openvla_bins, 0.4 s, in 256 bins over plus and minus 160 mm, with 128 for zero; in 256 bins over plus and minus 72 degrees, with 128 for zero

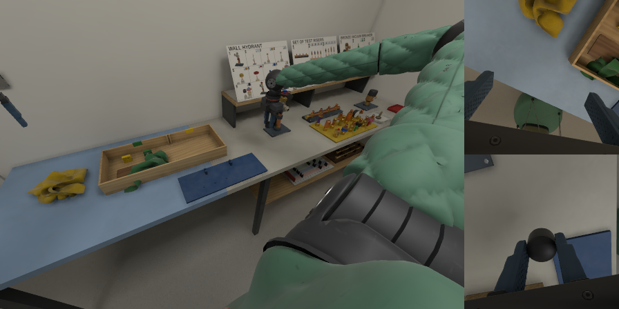R 185 -159 875, -1 75 66, 46 59 -67, 32. L -654 -67 471, 0 75 66, 74 -44 51, 110. Head -42 41. Camera 1410, 0 -75 -66

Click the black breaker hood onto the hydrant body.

151 63 152 128 128 128 51 128 128 128 128 128 128 255 128 128
